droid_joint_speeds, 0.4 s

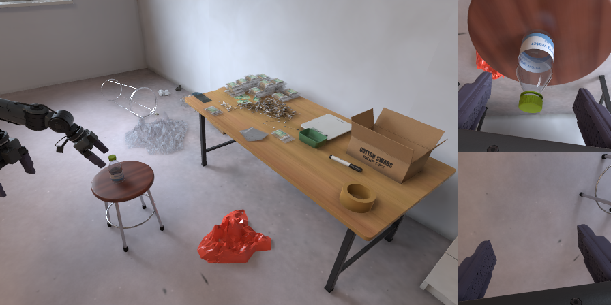R joints 3 -2 -50 99 6 -103 44, 314 61 607, 0 0 -100, 0 100 0, 94. L joints -23 -6 21 96 1 -43 5, 340 397 460, 45 23 -86, -45 89 0, 94. Torso joints 258. Base. Camera 1055 -407 1155, -18 80 -57, 97 23 2

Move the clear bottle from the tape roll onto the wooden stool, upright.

[0.00, 0.00, 0.00, 0.00, 0.00, 0.00, 0.00, 0.00, -0.33, -0.13, -0.04, 0.62, 0.01, -0.26, -0.02, 0.00, 0.000, 0.000, 0.000, 0.000]
